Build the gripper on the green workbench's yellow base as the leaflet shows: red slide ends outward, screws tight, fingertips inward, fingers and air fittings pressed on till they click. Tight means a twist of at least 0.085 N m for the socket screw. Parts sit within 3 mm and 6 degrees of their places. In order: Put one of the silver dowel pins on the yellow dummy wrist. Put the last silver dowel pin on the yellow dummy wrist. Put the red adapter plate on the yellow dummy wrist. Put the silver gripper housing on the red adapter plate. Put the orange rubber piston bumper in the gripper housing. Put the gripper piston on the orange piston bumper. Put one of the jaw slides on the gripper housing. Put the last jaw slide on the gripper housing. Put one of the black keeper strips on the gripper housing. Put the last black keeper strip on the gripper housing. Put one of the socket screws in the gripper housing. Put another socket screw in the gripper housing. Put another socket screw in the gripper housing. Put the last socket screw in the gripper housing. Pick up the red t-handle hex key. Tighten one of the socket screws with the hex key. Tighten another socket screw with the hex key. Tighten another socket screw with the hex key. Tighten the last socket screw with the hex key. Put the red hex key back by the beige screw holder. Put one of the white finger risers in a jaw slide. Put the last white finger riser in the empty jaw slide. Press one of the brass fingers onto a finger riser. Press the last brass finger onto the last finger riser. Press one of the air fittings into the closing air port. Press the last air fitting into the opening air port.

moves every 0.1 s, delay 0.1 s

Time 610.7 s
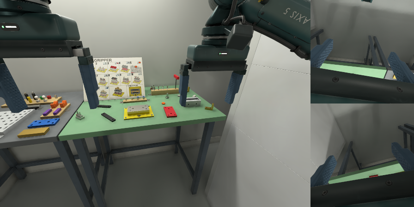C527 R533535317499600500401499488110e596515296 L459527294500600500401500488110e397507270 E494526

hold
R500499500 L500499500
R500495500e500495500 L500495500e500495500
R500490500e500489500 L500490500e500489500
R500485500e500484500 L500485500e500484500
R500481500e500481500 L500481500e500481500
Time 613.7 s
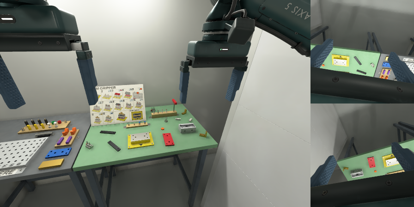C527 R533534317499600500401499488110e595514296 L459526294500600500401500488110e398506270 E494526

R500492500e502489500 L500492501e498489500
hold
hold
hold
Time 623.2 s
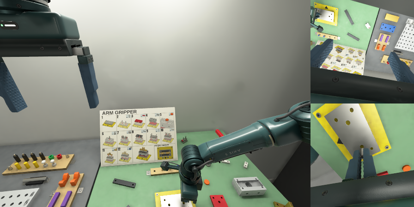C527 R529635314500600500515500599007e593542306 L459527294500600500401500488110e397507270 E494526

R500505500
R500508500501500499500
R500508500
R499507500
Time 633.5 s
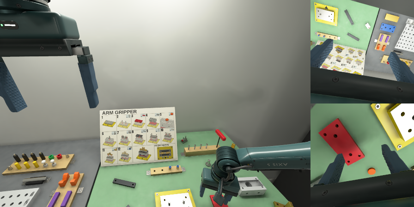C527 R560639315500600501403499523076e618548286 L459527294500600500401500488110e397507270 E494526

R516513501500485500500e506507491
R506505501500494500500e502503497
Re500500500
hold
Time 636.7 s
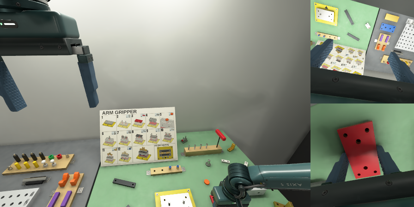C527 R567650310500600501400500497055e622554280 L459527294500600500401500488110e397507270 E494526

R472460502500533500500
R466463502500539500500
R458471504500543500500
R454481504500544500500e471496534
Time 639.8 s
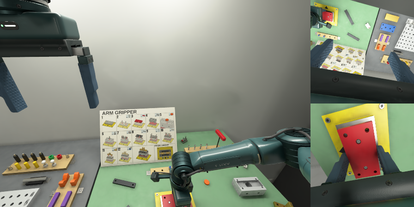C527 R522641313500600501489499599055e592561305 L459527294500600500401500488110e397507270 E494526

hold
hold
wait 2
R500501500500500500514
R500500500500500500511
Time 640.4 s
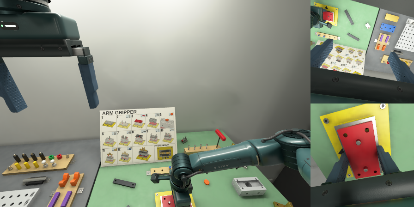C527 R522643313500600500489500599055e591562305 L459527294500600500401500488110e397507270 E494526

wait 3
R500500500
hold
hold
R503482501e505487500
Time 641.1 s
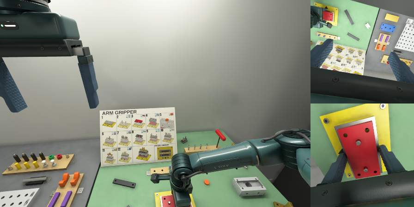C527 R522643313500600500489499599066e591562305 L459527294500600500401500488110e397507270 E494526

R509466502500501500500e513478497
R526466505e526477488
R544479508500501499503
R554490511
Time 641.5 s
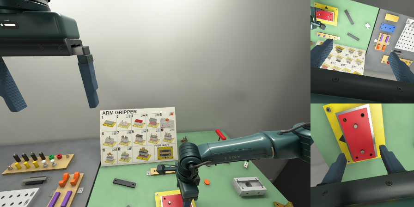C527 R529631315500600501490499599066e597555303 L459527294500600500401500488110e397507270 E494526

R556496512500501500500
R556499511
R556500511500501500500
R557500511
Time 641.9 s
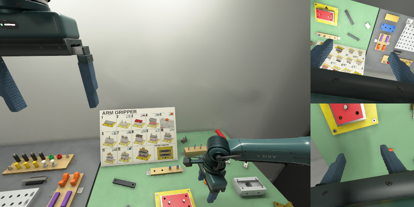C527 R550630319499600501491499600069e615551289 L459527294500600500401500488110e397507270 E494526

R557501512500501499504
R556502512e518494472
R556503511499501499500
R556505511500502500500
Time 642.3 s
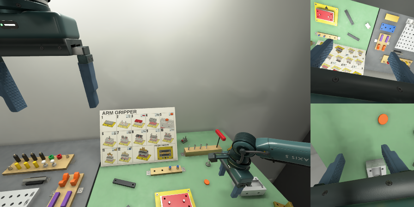C527 R576630324500600501492499600073e625550275 L459527294500600500401500488110e397507270 E494526

R556509511
R556511512
R553512511500501499503
R546512509
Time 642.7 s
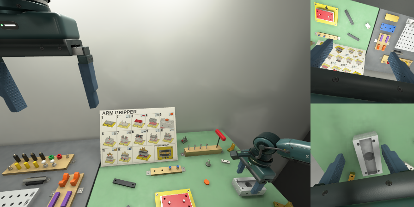C527 R600634329499600501494499600074e629550267 L459527294500600500401500488110e397507270 E494526

R535510507
R520505504
hold
hold
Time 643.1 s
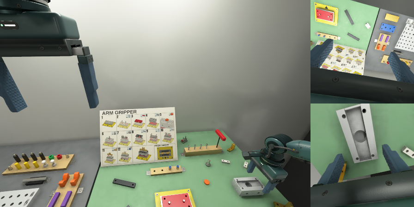C527 R612637331500600501494499600076e630551266 L459527294500600500401500488110e397507270 E494526

hold
hold
R490506500
R481512500
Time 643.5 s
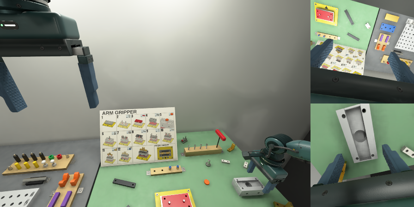C527 R612637331500600501495499600076e630551266 L459527294500600500401500488110e397507270 E494526

R482517500
R490519500
R496517500
R499512500500500501500
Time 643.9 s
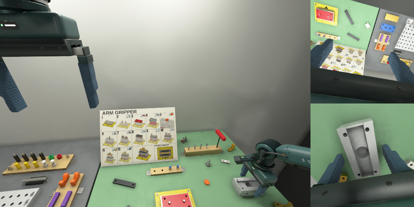C527 R606643331500600501494499600076e628553269 L459527294500600500401500488110e397507270 E494526

hold
hold
hold
R500500500500500500460
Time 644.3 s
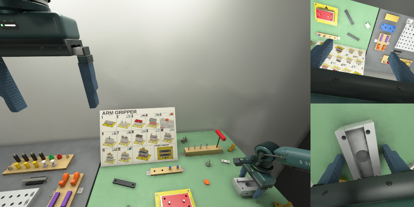C527 R606647331500600501494499600076e627554270 L459527294500600500401500488110e397507270 E494526

R500500500500500500460
R500500500500500500460
R500500500500500500460
R500500500500500500460
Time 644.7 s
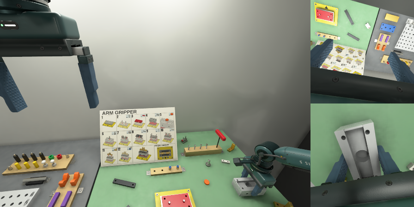C527 R606647331500600501494499600056e627554270 L459527294500600500401500488110e397507270 E494526

R500500500500500500490
R500500500500500500490
R500500500500500500490
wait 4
R487485497
R473471494e503489496
R458462493501499500500
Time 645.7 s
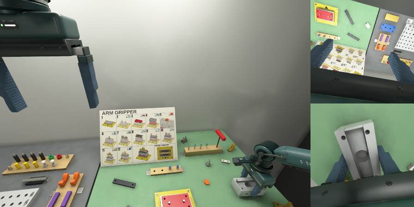C527 R602643330499600500494500600056e627554270 L459527294500600500401500488110e397507270 E494526

R450463490
R444469488500499500500
R442477488
R439485487500498500500
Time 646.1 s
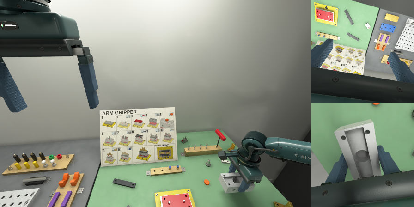C527 R581630326500600501493499600056e627550271 L459527294500600500401500488110e397507270 E494526

R438491487e481498532
R437495486500498501500e475500536
R437497487e469500539
R437498486
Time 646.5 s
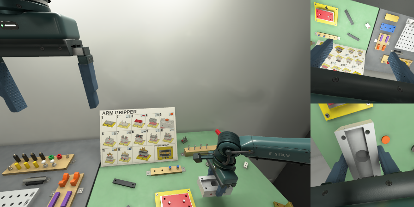C527 R556627320500600501491499600056e619550284 L459527294500600500401500488110e397507270 E494526

R438498487500499500500
R441498487
R446499488500499501500
R461505491500499501500
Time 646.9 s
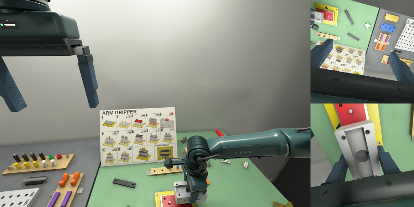C527 R533627315500600501490499599056e603551300 L459527294500600500401500488110e397507270 E494526

R479510495e480505511
R493508498
hold
hold
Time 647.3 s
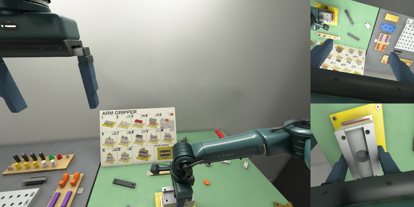C527 R522631313500600501489499599056e593554305 L459527294500600500401500488110e397507270 E494526

hold
R500502500
R500506500
R501507500
R501505501
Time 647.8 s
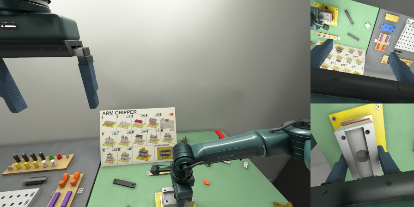C527 R522632313500600501489499599056e593555305 L459527294500600500401500488110e397507270 E494526

R500504500
R499504499
R500505499
R500505500
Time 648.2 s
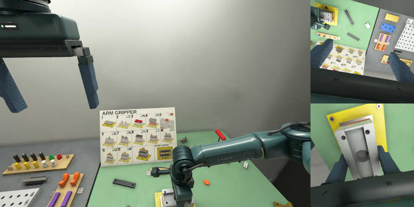C527 R522635313500600501489499599056e592557305 L459527294500600500401500488110e397507270 E494526

hold
hold
hold
R500500500500500500514
R500500500500500500510
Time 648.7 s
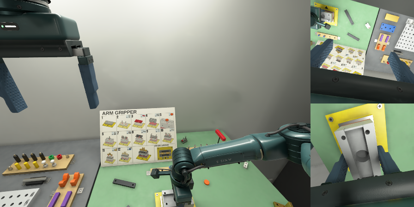C527 R522636313500600500489499599056e592557305 L459527294500600500401500488110e397507270 E494526

hold
hold
hold
hold
R500491500
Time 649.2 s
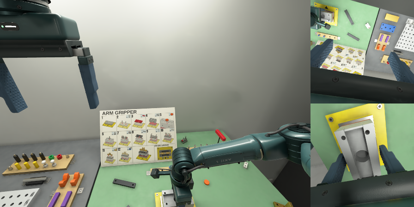C527 R522636313500600500489499599066e592557305 L459527294500600500401500488110e397507270 E494526

R502480501500501500497
R508467504500507500500
R518462508500513500495
R533471515500517500500
